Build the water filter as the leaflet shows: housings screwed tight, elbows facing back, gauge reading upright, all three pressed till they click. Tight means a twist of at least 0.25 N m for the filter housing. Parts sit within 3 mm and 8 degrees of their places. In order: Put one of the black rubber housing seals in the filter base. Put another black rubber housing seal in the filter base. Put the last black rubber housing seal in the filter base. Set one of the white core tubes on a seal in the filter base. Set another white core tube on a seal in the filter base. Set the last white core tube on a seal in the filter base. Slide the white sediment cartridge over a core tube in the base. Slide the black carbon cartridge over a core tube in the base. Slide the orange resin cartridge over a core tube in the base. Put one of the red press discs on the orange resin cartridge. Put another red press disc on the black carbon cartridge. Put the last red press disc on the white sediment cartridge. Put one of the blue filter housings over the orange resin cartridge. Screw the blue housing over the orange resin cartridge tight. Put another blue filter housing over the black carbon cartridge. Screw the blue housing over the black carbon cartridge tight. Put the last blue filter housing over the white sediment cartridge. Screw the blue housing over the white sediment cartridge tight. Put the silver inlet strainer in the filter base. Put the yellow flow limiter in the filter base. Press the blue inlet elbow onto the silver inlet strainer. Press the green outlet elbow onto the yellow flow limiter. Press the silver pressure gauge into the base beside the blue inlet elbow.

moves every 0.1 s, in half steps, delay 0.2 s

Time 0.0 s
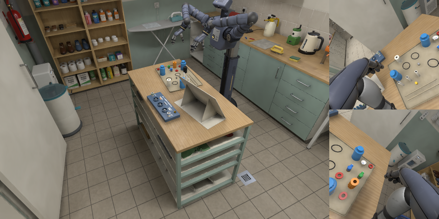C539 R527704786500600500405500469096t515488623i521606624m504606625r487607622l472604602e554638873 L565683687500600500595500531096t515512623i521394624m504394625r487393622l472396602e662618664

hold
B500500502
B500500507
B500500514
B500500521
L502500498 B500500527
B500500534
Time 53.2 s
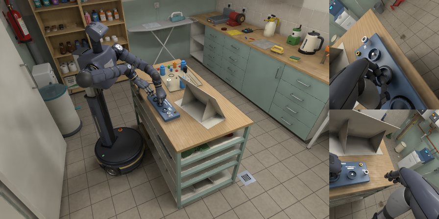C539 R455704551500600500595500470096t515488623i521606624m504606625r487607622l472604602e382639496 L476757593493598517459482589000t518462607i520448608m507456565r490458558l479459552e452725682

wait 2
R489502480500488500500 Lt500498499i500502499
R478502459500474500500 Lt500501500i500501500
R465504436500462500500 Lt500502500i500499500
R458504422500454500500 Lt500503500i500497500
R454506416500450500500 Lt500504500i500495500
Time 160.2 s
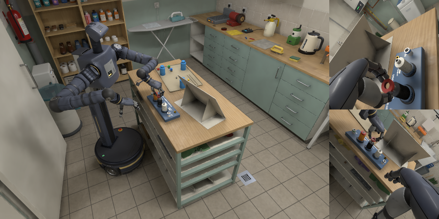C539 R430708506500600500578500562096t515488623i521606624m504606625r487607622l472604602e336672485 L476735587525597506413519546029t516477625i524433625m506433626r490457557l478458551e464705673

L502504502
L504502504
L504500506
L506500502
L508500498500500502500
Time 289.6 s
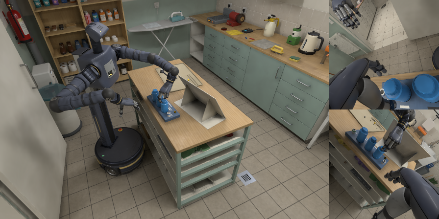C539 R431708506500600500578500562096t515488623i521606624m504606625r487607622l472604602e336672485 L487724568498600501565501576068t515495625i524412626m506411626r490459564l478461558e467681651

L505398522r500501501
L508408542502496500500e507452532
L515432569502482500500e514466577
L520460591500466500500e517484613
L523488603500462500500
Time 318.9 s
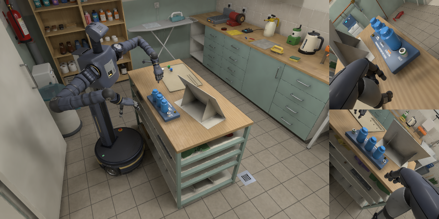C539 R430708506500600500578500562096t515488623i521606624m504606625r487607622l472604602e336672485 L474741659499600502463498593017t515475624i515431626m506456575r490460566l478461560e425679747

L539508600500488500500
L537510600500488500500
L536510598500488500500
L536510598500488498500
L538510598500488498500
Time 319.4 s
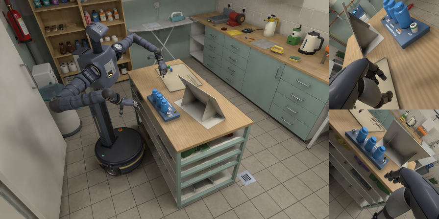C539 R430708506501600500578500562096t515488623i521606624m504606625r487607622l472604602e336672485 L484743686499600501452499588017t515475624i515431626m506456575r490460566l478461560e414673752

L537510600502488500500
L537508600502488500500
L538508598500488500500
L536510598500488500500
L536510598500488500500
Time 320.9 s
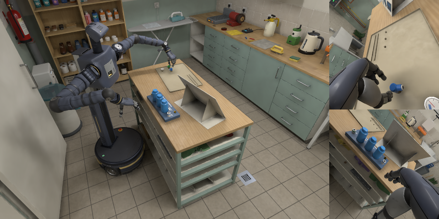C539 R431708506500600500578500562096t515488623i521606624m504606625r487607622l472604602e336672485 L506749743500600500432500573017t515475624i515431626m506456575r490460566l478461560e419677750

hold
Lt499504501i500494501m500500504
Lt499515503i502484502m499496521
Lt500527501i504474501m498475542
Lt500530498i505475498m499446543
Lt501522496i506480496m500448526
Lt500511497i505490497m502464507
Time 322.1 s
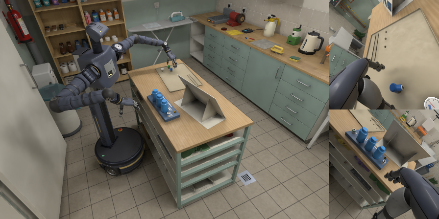C539 R431708506500600500578500562096t515488623i521606624m504606625r487607622l472604602e336672485 L506749743500600500432500573096t515512623i523397625m507394625r490460566l478461560e419677750

Lt500486502i500507500m500508500
Lt500482502i500510500m500512500
Li500510500m500512500
Lt500489500i500510500m500512500
Lt500489500i500511500m500512500
Lt500488500i500510500m500512500
Lt500489500i500510500m500512500
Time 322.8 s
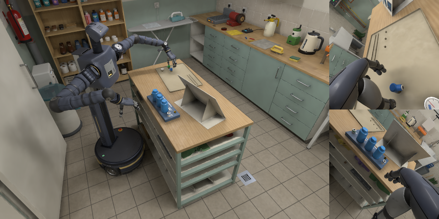C539 R431708506500600500578500562096t515488623i521606624m504606625r487607622l472604602e336672485 L506749743500600500432500573061t515490625i523414626m507413625r490460566l478461560e419677750

Lt500492500i500511500m500512500
Lt500498499i500503499m500502499r500500499l501500499
Li500503500m500502500r500500501l501500500
Lt500499500i500502500m500502500r500499500
Lt500495500i500505500m500505500r500499498l500499498
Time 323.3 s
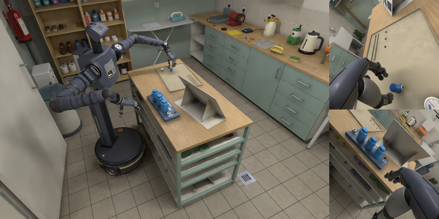C539 R431708506500600500578500562096t515488623i521606624m504606625r487607622l472604602e336672485 L506749743500600500432500573040t515480624i523425625m507424625r490460566l479461559e419677750

Lt501500500i500501500m500501500r500500499l500500499
Lt500495499i500503499m500503499r500500499l500500499
L498510500t500501500i500499500m500500501r500501501l500500501
L498532500m500500501r500500501l500500501
L498544500m500499500
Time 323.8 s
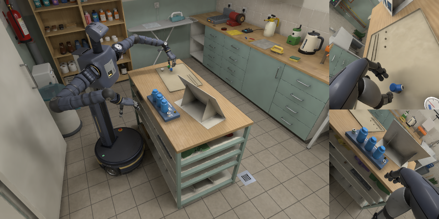C539 R430708506500600500578500562096t515488623i521606624m504606625r487607622l472604602e336672485 L506749743500600500432500574032t515476624i523430625m506429625r490460565l479461559e419677750

L498544502
L500530500
L500512500
hold
hold
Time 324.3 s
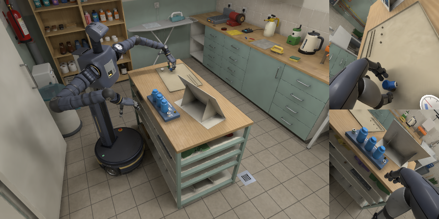C539 R431708506500600500578500562096t515488623i521606624m504606625r487607622l472604602e336672485 L506758743500600500432500574035t515478624i523428625m506428625r490460566l479461560e421680749

hold
L500502500t500495500i500505500m500504500
L500504498
L498504498i500505500m500504500
Lt500496500i500505500m500504500
Li500505500m500504500
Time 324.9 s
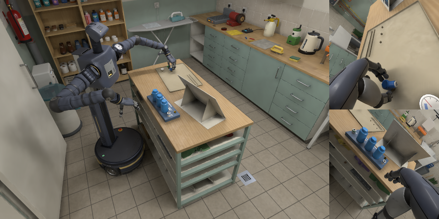C539 R431708506500600500578500562096t515488623i521606624m504606625r487607622l472604602e336672485 L506759743500600500432500573027t515474624i523432625m506432625r490460566l479461560e421680749

Lt500497500i500505500m500504500
Lt500496500i500505500m500504500
Lt500501500i500501500m500505500
Lt500494499i500504499m500503499l500500499
L500496500t501485495i499507497m499505497r500500497l501500497
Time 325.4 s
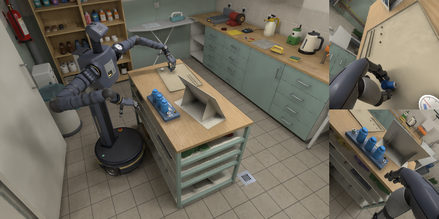C539 R431708506500600500578500562096t515488623i521606624m504606625r487607622l472604602e336672485 L506759743500600500432500574018t515471625i524438626m507437625r490460566l479461560e421679749

L500474502
L500446498m500505498r500500497l501499497
L499422484t501486496i499509498m500507498r500500497l501500498
L496410464m500508497l500500498
L495422436t502486496r500500497l500500498
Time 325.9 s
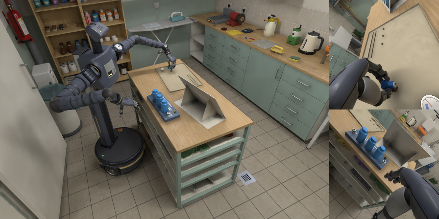C539 R431707506500600500578500562096t515488623i521606624m504606625r487607622l472604602e336672485 L506751742500600500432500573016t515469624i524438625m506437625r490460562l479460556e418676750

L496442412500498500500
L495460400t502483495i498509497r500499497l500499498
L495466394500498500500t502482495m500508497l500499498
L495470392t502481494i498510496m500509496r500499498
L493470392498498500500t502480493l500499499
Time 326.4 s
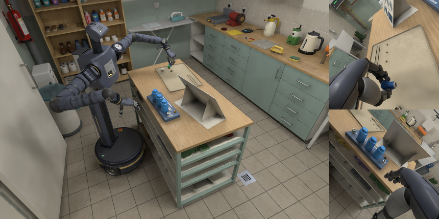C539 R431708506500600500578500562096t515488623i521606624m504606625r487607622l472604602e336672485 L504734722500600501431499573015t515469624i524439626m506437625r490459558l479460553e413672752

L493470394i498511496m499510496r499499499l500499499
L495470392498498500500
L495472392
L493470392500496500500i497511496r500499499
L493470392
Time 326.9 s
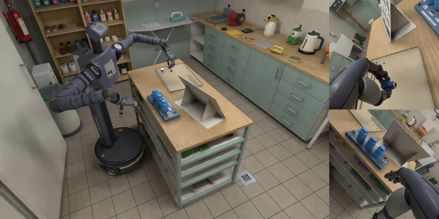C539 R430707506500600500578500562096t515488623i521606624m504606625r487607622l472604602e336672485 L503726693500600500430500572015t515469624i525440625m506438625r490458557l478458551e420675749

L493470392e559516469
L495470394498498500500e562512463
L495470394e568510455
L493472392500498500500
L493470392500498500500
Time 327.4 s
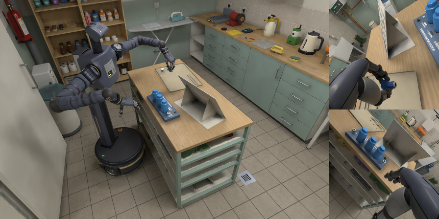C539 R430708506500600500578500562096t515488623i521606624m504606625r487607622l472604602e336672485 L501718664500600500428500570015t515469624i524439625m506438625r490457556l478458551e435680740

L493470394500496500500
L495470394
L495470392500498500500
L493472392
L493470392500498500500
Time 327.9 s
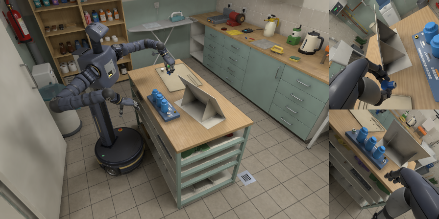C539 R431707506500600500578500562096t515488623i521606624m504606625r487607622l472604602e336672485 L500710635500600500427500568015t515469624i524439625m506438625r490457556l478458551e455681721

L493470394e550480404
L493470394500498500500e542478404
L493470394e535478398
L493472394498498498500e528476401
L493470394498496498500
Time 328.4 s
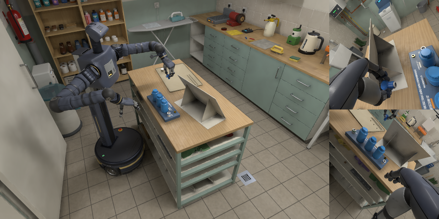C539 R431707506500600500578500562096t515488623i521606624m504606625r487607622l472604602e336672485 L498702605499600501426499567015t515469624i524439625m506438625r490457556l478458551e467677695

L493468392
L493470392500498500500
L493474394500498500500
L493482394
L495506398498498498500
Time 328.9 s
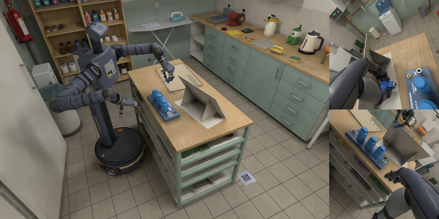C539 R431708506500600500578500562096t515488623i521606624m504606625r487607622l472604602e336672485 L496694576499600501424499565015t515469624i524439625m506438625r490457556l478458551e470670666

L496536406e482502413
L497570432500498498500
L498596462
L501610486
L502610498498500500500
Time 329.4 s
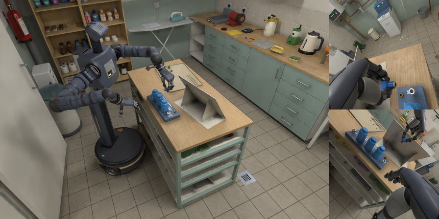C539 R430708506501600500578500562096t515488623i521606624m504606625r487607622l472604602e336671485 L495703553500600501423499564015t515469624i524439625m506438625r490457556l478458551e466674647

L500608502e499556512
L498604502e498546508
L498582502e496540504
L500558502
L500530502
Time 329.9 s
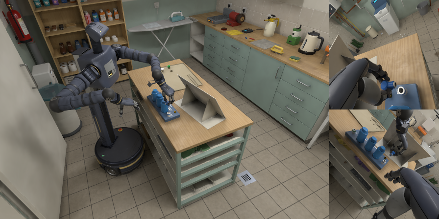C539 R430708506500600500578500562096t515488623i521606624m504606625r487607622l472604602e336672485 L495732552500600501423499564015t515469624i524439625m506438625r490457556l478458551e465688648

L500510502
hold
hold
L500516498500502504500
L500530496498506506500
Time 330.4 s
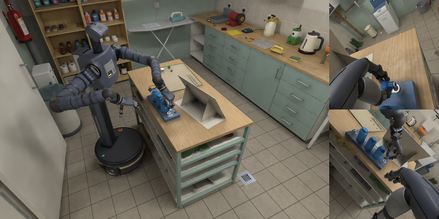C539 R430708506500600500578500562096t515488623i521606624m504606625r487607622l472604602e336672485 L495737552500600500423500564015t515469624i524439625m506438625r490457556l478458551e465690648

L500530498
L502522500500502502500
L500518502
L498516500
hold
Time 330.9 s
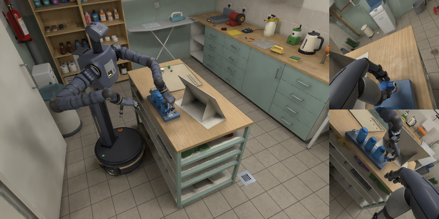C539 R431708506500600500578500562096t515488623i521606624m504606625r487607622l472604602e336672485 L495744552497600500425497566015t515469624i524439625m506438625r490457556l478458551e464694648

L500504500
hold
hold
L500506500
L500512500
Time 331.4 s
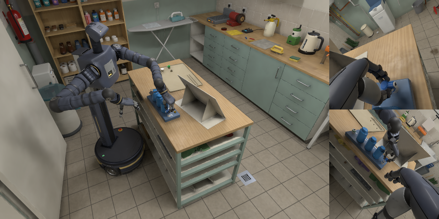C539 R431708506500600500578500562096t515488623i521606624m504606625r487607622l472604602e336672485 L495745551497600500425497566015t515469624i524439625m506438625r490457556l478458551e463694647

L500512502
L500510502
L500510502
L500512502
hold
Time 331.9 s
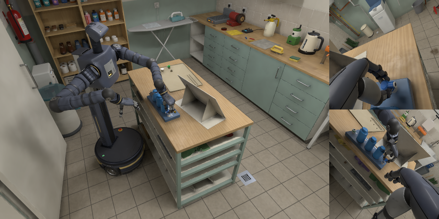C539 R430707506501600500578500562096t515488623i521606624m504606625r487607622l472604602e336672485 L495747551497600500425498566015t515469624i524440625m506438625r490457556l478458551e463696647

hold
L500504502
L500496502
L500494500
L500494502
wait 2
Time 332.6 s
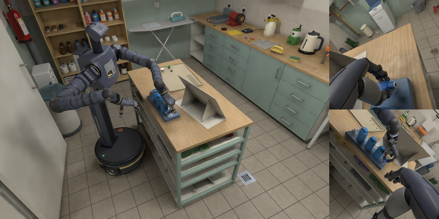C539 R431708506500600500578500562096t515488623i521606624m504606625r487607622l472604602e336672485 L495747551497600500425497566015t515469624i524440625m506438625r490457556l478458551e463695647

L500496500t501484495i499508497m500507497
L500500500t500495499i499503499m500502499
Lt500501500i500499500m500499500
Lt500502500i500498500m500498500
Lt500503500i500497500m500497500
Lt500503500i500496500m500496500
Lt500507500i500491500m500493500r500500503l501502502
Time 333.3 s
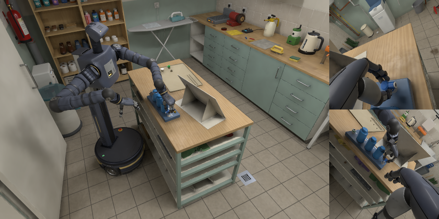C539 R431708506501600500578500562096t515488623i521606624m504606625r487607622l472604602e336672485 L495747551497600500425497566020t515472624i524438625m506436625r490457556l478458551e463696647

L498496502t500505500r500501504l501503503
L498474502r500502507l500501504
L500446500r500501504l500501503e510466502
L500418500r500499503
L500398502r500500502l500500502
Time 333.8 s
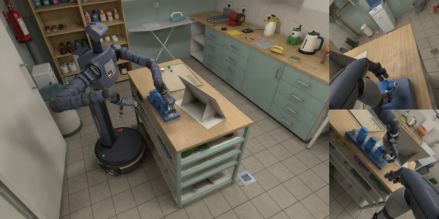C539 R431708506500600500578500562096t515488623i521606624m504606625r487607622l472604602e336672485 L495744551497600500425497566034t515478624i524429625m506429625r490459562l478461555e464692648

L500388502r500500502l501500502
L500390508
L499396528500498500500r500501501l501500502e511444524
L500406552500496500500r500501501
L502432578500490500500r500501501
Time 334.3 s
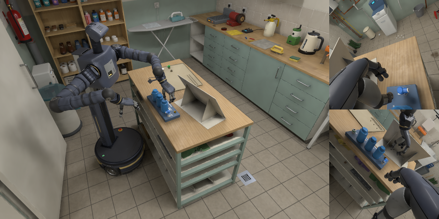C539 R430708506500600500578500562096t515488623i521606624m504606625r487607622l472604602e336672485 L495716553497600500425498566035t515478624i524428625m506429625r490459565l479461558e467678650

L502460598500484500500l500500501
L503488610502482500500
L503504612502482502500e507506600
L503512612502484502500e501506600
L501512612500484502500e493512602
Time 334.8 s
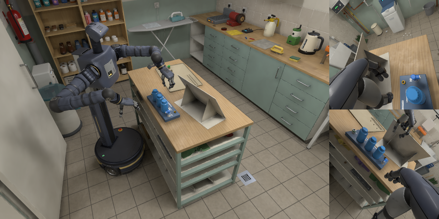C539 R431708506500600500578500562096t515488623i521606624m504606625r487607622l472604602e336672485 L495703577498600500417498556035t515478624i524428625m506428625r490460566l479461559e470675672

Re500498500 L501514614500484500500e487512601
L501514614502484500500
L503514614502484502500
L503508610502484502500
L501512612502484500500
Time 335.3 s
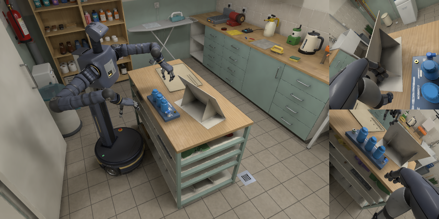C539 R430708506500600500578500562096t515488623i521606624m504606625r487607622l472604602e336672485 L496706607498600499410499543035t515478624i524428625m506428625r490460566l479461560e466678699

L501512612502484500500e454500592
L503510612500486500500e446496591
L501510610500486500500
L501512612502484500500
L501512612502484500500
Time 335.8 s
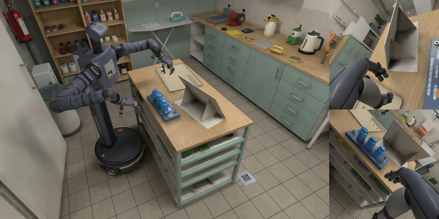C539 R431708506500600500578500562096t515488623i521606624m504606625r487607622l472604602e336672485 L496709637498600499405499530035t515478624i524428625m506428625r490460566l479461560e453678724

L501512610500484500500
L503510610500484500500
L503510612502484500500
L501510612502484500500
L501510610500484500500
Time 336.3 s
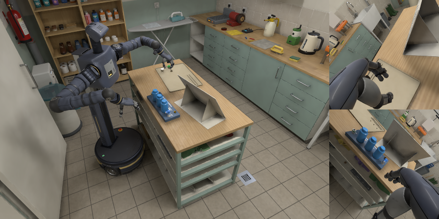C539 R430707506500600500578500562096t515488623i521606624m504606625r487607622l472604602e336672485 L497712667499600500401499515035t515478624i524428625m506428625r490460566l479461560e432677743

L501510612500484500500
L501510612500484500500
L503510612500484500500
L503510610502484500500
L501512610502484500500e445488515
